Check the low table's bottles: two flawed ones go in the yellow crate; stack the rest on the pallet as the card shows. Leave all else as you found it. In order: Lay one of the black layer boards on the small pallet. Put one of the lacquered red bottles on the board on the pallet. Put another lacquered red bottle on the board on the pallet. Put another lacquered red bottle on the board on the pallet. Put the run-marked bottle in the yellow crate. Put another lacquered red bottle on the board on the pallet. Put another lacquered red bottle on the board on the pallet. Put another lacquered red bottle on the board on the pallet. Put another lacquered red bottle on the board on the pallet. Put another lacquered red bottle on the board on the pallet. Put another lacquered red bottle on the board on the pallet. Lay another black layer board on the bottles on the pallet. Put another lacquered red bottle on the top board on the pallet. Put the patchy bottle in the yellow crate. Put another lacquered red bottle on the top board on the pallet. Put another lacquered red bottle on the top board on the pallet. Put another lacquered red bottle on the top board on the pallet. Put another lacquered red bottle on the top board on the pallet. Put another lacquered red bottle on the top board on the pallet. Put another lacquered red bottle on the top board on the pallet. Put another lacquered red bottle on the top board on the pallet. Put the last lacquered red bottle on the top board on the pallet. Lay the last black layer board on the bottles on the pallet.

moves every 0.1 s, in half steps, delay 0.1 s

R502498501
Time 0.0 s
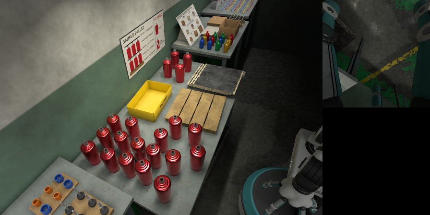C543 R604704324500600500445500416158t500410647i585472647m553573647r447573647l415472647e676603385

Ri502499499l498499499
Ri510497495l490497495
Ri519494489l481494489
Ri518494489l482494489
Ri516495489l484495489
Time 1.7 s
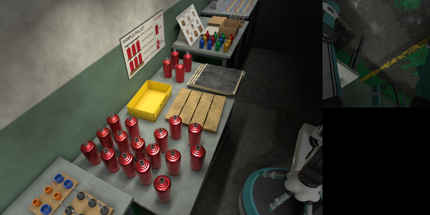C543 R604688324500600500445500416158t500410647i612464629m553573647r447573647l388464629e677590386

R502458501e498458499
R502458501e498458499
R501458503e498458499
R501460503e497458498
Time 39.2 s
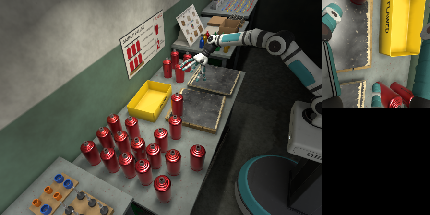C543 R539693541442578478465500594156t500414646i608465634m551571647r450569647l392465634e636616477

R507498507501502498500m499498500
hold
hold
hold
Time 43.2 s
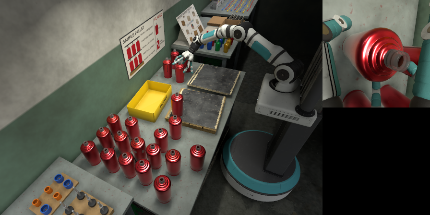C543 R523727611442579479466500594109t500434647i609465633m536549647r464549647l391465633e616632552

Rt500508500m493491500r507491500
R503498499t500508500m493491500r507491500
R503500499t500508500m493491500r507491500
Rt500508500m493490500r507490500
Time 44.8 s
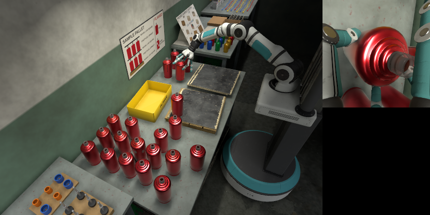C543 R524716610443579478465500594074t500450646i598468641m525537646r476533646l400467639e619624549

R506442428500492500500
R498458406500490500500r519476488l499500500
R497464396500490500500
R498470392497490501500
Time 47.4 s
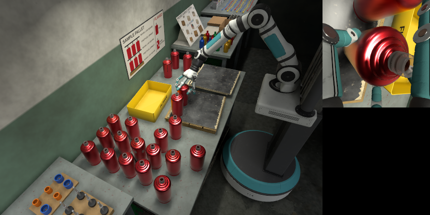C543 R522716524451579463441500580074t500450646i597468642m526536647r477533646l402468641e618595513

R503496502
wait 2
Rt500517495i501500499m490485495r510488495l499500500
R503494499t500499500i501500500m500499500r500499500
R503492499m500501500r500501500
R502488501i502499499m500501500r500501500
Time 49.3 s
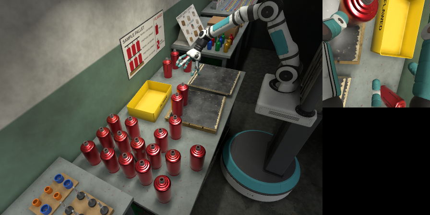C543 R530691557446579471452500588140t500419647i608465633m545561647r455562647l390465632e631590519

R517502603500512500500t500494500m506508499r495507499
R517502603500512500500l496499496
R517502603500514500500
R517502603502514501500t500501500
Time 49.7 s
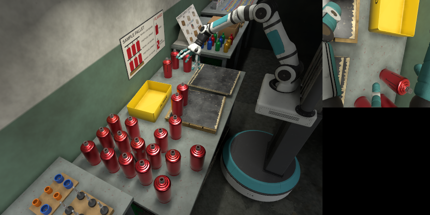C543 R533692577444579474459501591155t500413647i612463629m550569647r450568647l391464632e630596529

R518500602502514501500t500502500
R517500603502514501500
R517500603502514501500
R517500603500514500500
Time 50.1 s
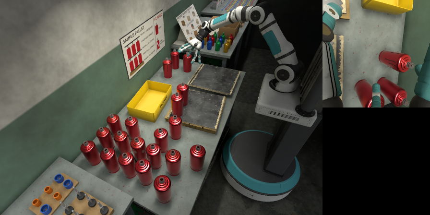C543 R537692603441579481470500595155t500414647i612463629m550569646r450569646l390464632e629603539

R517500603500514500500
R517500601502516501500
R517500601502516501500
R517500601502516501500
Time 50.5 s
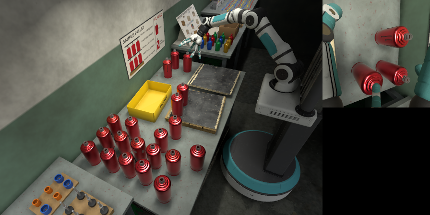C543 R540693623440579487479501598155t500415647i612463629m550569646r450569646l390464632e629615550

R516500598502514501500
R515498592502514501500
R511500576502512501500
R510500556502508501500
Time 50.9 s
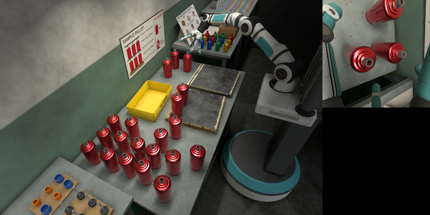C543 R543693646439579493490501599155t500415647i612463629m550569646r450569646l390464632e629632560

R507498530502506501500
R502496508
hold
R499496497
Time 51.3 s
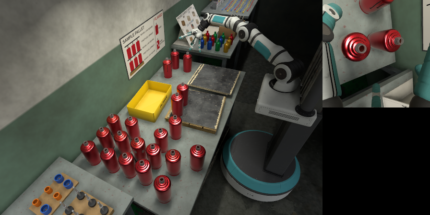C543 R544693650438579495493500600155t500415647i612463629m550569646r450569646l390464632e629638562

hold
hold
hold
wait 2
R502496494
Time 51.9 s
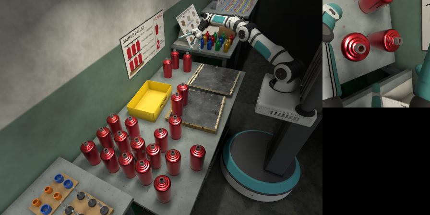C543 R543693650438579496493500600155t500415647i612463629m550569646r450569646l390464632e629638562

hold
hold
hold
R500528496498500499500t500502500m498497500r502497500l497499497
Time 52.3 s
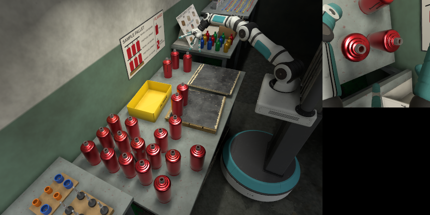C543 R543693650438579496493500600155t500415647i612463629m550569646r450569646l390464632e629637562

R500560496t500506500m496494500r504494500
R500588496t500509500m494492500r506492500
R502598497t500510500m494492500r506492500
R503596495t500508500m494491500r506491500
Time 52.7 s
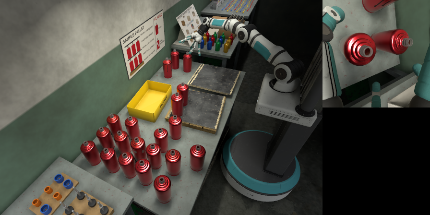C543 R543711649439579495492501600136t500424647i612463629m545561646r456561646l390464632e628642563

R502584497t500506499m493491500r507491500
R502564497t500505499m493491500r507491500
R501548498t500506500m493491500r507491500
R501524498t500507500m493491500r507490500
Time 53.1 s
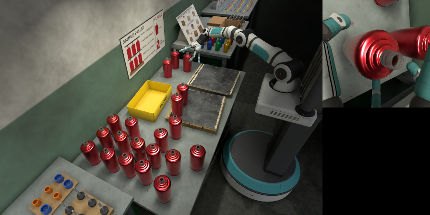C543 R544726649439579495492501600113t500431646i612463629m537551646r464550646l390464632e627650565

R501508498t500508500m493490500r507490500
Rt500509500m493490500r507490500
R502498497t500509500m493490500r507490500
R502498497t500508500m493490500r507490500
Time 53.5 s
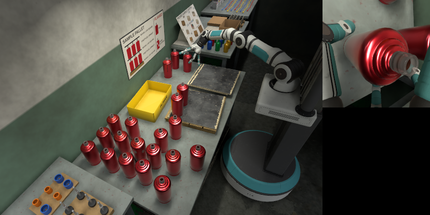C543 R544727649439579495493501600091t500440647i612463629m530541647r471540646l390464632e627651565

R502500497t500509500m501501500r503496500
R502502497501498498500t500510500r500501500
Rt500511500r499502500
R499498497500500500500t500504499i499500501m493490498r504493498l498499498
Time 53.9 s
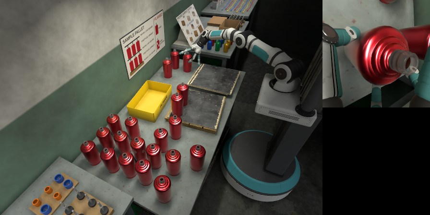C543 R544728649439579495492500600081t500451647i612463629m530542647r474537647l390464632e627651565

Rt500514496i496502504m484478494r512482494l501500500
Rt500527490i494502505m479470488r519473488l503501503
Rt500532487i494502505m479472487r520475487l506502505
R502494497t500533487i494502505m480474488r519477488l505502504
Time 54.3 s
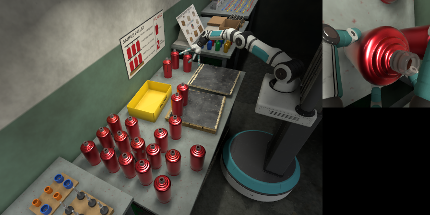C543 R544728649439579495492500600075t500451646i607465634m528537647r476533646l394465635e627651565

R502474497i494502505l505502504
R502450497t500532488i494502504l505502503
R503424495i494502504r519477488l504501503
R508412488500498500500i494502504l503501502
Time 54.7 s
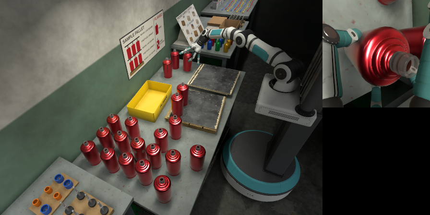C543 R544722649439579495492500600075t500451646i601467638m527538647r476533646l399467639e628645564

R503422469500494500500i493502504r520477488l504501503
R499442445500494500500i493502504l502500501
R495458419500492500500
R493466403500492500500i495502503l499500499
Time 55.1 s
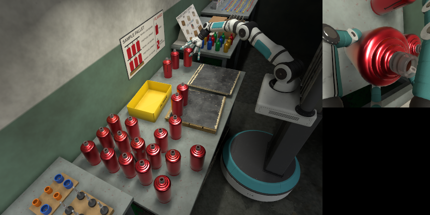C543 R544707638440579493488500599075t500451646i593470643m527538647r476533646l404468642e629626557

R492472398499492502500
R490474396499492502500
R493480396498492499500
R491486395498490499500
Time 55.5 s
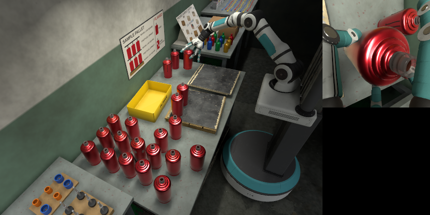C543 R541703616440579489483500598075t500451646i590471645m527538647r476533646l405469643e630609545

R490490396500490500500
R492496398500492500500
R493500396498492499500r521478488
R493504396498490499500
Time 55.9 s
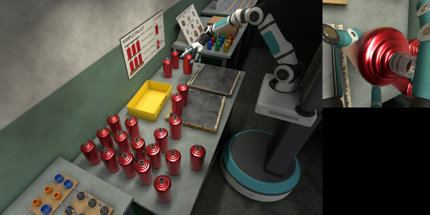C543 R539703596440579486477500597075t500451646i590471645m527538647r476533646l405469643e630599534

R492508398500490500500
R492508398499492502500
R492508398499492502500
R492508398498490499500
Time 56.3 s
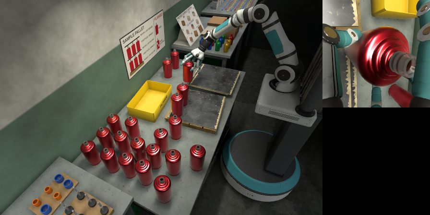C543 R537705574441579482471500596075t500451646i590471645m527538647r476534646l405469643e630593525

R491508402498490499500
R491510409499492502500
R494522432
R495532456
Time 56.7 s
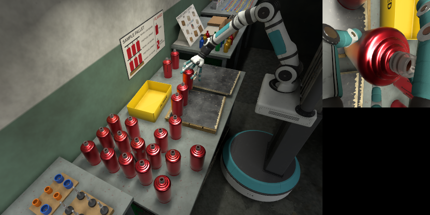C543 R535708553442579479465500594075t500451646i590471645m527538647r476534646l405469643e629590518

R495532478
R498526492
R502512497m479474487r521478487
R504502500
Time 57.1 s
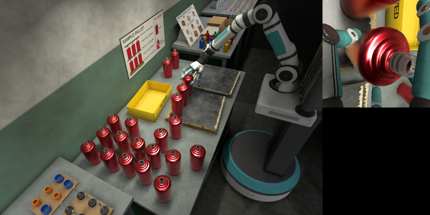C543 R533715549442579479465500594075t500451646i590471645m527538647r476534646l405469643e626593519

R504496500
hold
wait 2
R503496502
R502496504
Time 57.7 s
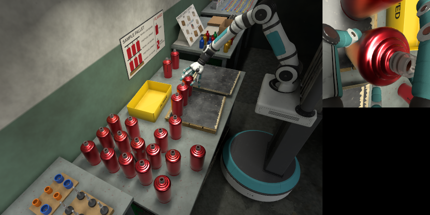C543 R534715549442579478465500594075t500451646i590471645m527538647r476534646l405469643e626593519

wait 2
Rr522479487
hold
R503498499t500517496m489486496r512489495l498499499
R503496499t500499500m499500500r500499500l499500500
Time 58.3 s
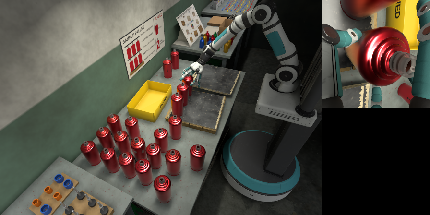C543 R534716549442579478465500594075t500451646i590471645m527538647r476534646l405469643e626593519

R502492501m500501500r499500500
R503490502t500499500
R504480500m501500500r500501500
R503464499t500500499i502499499m501500500l498499499
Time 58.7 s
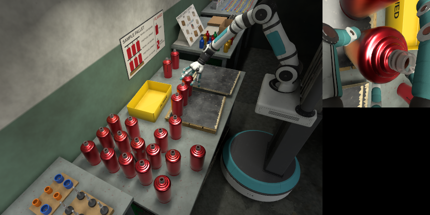C543 R534714549442579478465500594080t500448646i590471645m528540647r475535646l406470644e627592519

R501444503t500496500i505498497m503503500r497505500l495498497
R498428506500502500500t500492500i513496492m506506499r492511500l490497493
R494416513500504500500t500487500i513496492m506508499r490513500l488496491
R489406521499508502500t500488500i513496491m507509500r490513500l491497493
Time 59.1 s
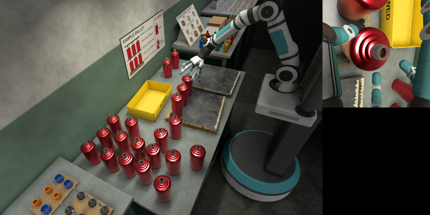C543 R532697551442579480467500595101t500438646i602467638m534547646r468545647l398467639e633587514

R483414539499510502500t500490500i512496491m506509500r492511500
R475434558498514503500t500491500m507509500r492510500l491497492
R468462577498516503500t500490500i506498495m507509500r493510500l491497492
R465486589500518504500t500489500m507510500r493510500
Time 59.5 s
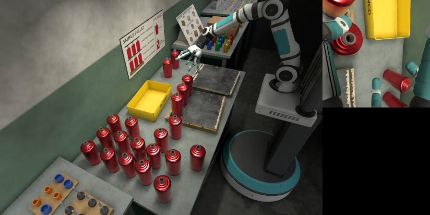C543 R527685562439578484476501597125t500427646i612464630m541556647r459556647l393465635e634587515

R462498597500518504500t500489500m507510500r493509500l493498494
R462502597500518504500t500492501m507510500r493509500l496499496
R462504597501518506500t500490500i501500499m506508500r494508500l496499496
R463506595501520506500l499499499
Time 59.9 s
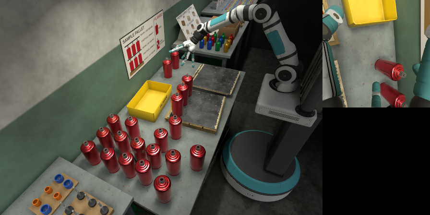C543 R518685584435576492489501599153t500415647i612464630m550568647r451568647l388464630e627595525

R462506594501520506500t500498500m502502500r498503500
R460508596501518506500
R460508596501518506500t500502500i502499498
R460510593501520506500
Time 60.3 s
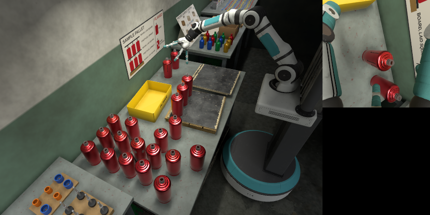C543 R508688607432574502505501600158t500413647i612464630m551570647r449571647l387463629e620608536

R460510593501520506500
R460512593503518507500i500500499
R465510582504516505500
R472508563502514504500
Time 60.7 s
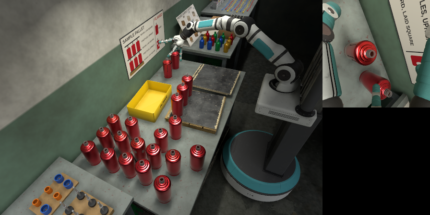C543 R501690625431572511516501599158t500413647i611464631m551570647r449571647l387463629e613626545

R484502537i503499497
R493500515501504503500i504499496
Ri504499496
Ri504499496
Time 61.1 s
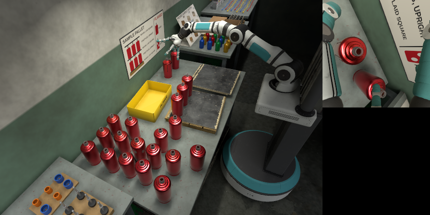C543 R498691630431571513520501598158t500413647i610465632m551570647r449571647l387463629e611633548

hold
hold
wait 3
R504520498503500499500t500504500i502499498m498498500r502498500
R504546498t500507500m496495500r504495500
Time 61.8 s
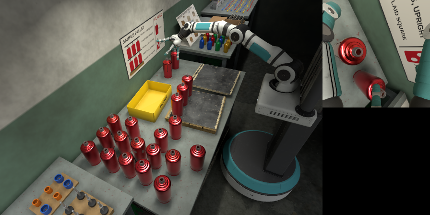C543 R498693630431571514520500598157t500414647i611464631m551570647r449570647l387463629e611633547

R501570498t500510500m494493500r505492500
R503584499t500510500m494492500r506491500
R504590498t500508500m494491500r506491500
R503584499t500506500m494491500r506492500
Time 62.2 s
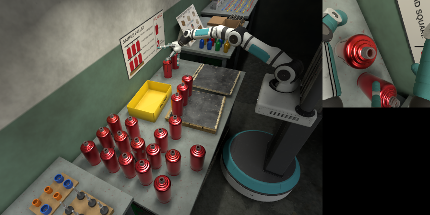C543 R498710630431571514520500598133t500426647i611464631m544561647r456560647l387463629e609639549

R503574499t500505500m494491500r506491500
R503564499t500505500m494491500r506491500
R503550499t500506500m493491500r506491500
R503538499t500507500m493491500r507491500
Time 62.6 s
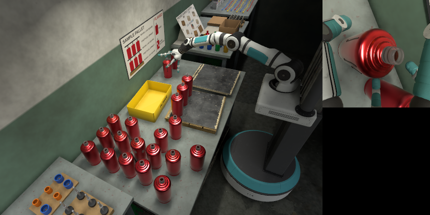C543 R498726630431571514520500598109t500433647i611464631m536548647r464549647l387463629e608647551

R503520499t500508500m493491500r507491500
Rt500508500m493491500r507491500
R501498498t500508500m493491500r507491500
R501500498t500508500m495494500r507491500
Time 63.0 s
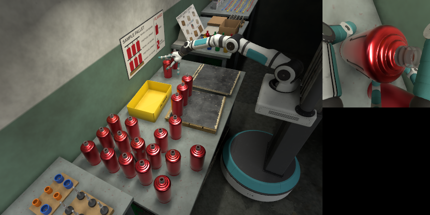C543 R498728630431571514520499598087t500443647i611464631m529540647r472538647l387463629e608649551

Rt500509500m501501500r504495500
R502500497t500510499m502502499r504495499
Rt500507500r501499499
Rt500510497i500500499m490486496r507489496l501501501
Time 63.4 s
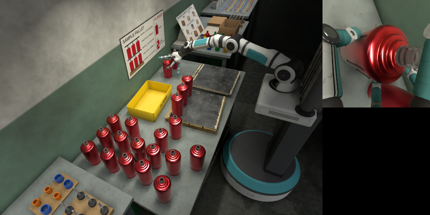C543 R498728630431571514520500598081t500450647i611464631m530542647r475536647l387463629e608650551

Rt500522493i498501502m482475492r514479491l504502503
Rt500532487i495502504m478469487r519472486l507502506
R503494499t500533487i494502505m480472488r518475487l506502505
R501470498i494502505r518476488l506502505
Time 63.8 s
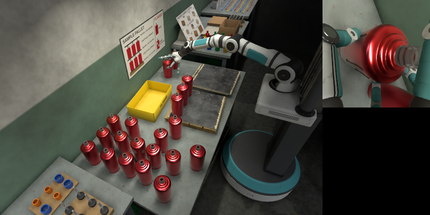C543 R498728630431571514520500598076t500451646i605466636m527539646r476533646l394465635e608650551

R501442498i494502505l506502505
R500410500501498503500m483472489r519477488l506502504
R501398498499496502500l506502504
R494390494500494500500
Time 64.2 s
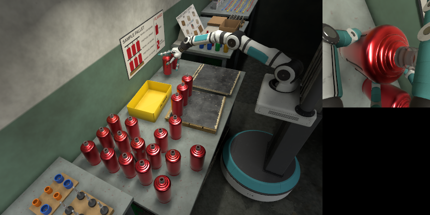C543 R498713630431571513518500598076t500451646i600468640m527539646r476533646l400468640e609641550

R487394483500490500500r519477488l506502504
R474418455500488500500
R464446430500486500500
R455474410500484500500
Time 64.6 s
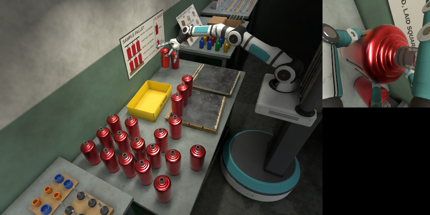C543 R492696621430571507510499600076t500451646i600468640m527539646r476533646l406469643e608634546

R451490405499484502500
R449496401499484502500
R451496402500484500500
R452496401500486500500
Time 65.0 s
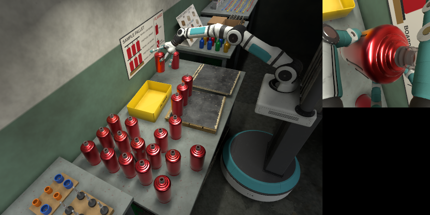C543 R480695597430571498497500600076t500451646i600468640m527539646r476533646l406470644e604630538

R451496402499486502500
R451496402499486502500
R451498402500488500500
R448496403500490500500
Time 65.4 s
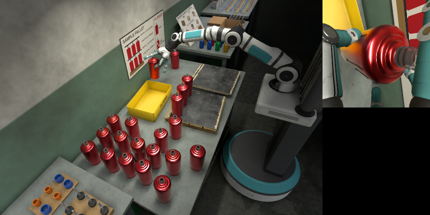C543 R468696576430571491487500599076t500451646i600468640m527539646r476533646l406470644e598630530

R450498407499490502500
R460514413499490502500r520477488
R476534423499492502500
R498556444499494502500
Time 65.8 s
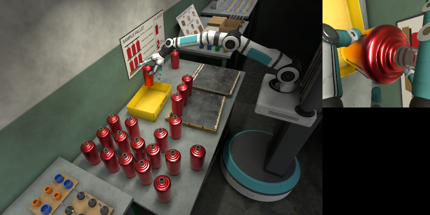C543 R460701557431571487481500598076t500451646i600468640m527539646r476533646l406470644e593632523

R516570467500494500500
R527574484
R526572488
R518564495499498502500
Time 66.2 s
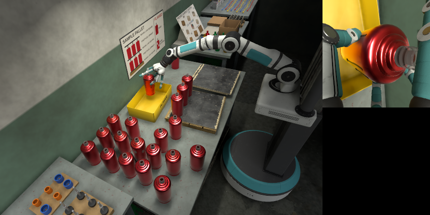C543 R464716554431571485479500598076t500451646i600468640m527539646r477533646l406470644e593633522

R510556499
R506542502
R504528500
R504514500
